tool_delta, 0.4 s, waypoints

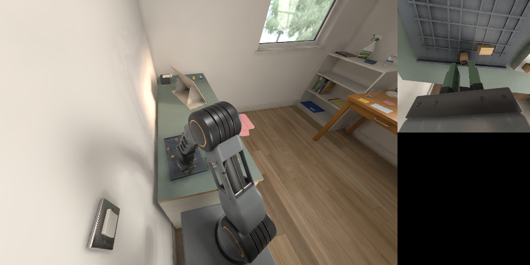R -61 691 379, 0 100 1, 83 0 55, 21. Base. Head -11 46. Camera 746, 0 72 70, 100 0 0

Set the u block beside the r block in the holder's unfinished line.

R499503506500500500500 B500500500 E500500
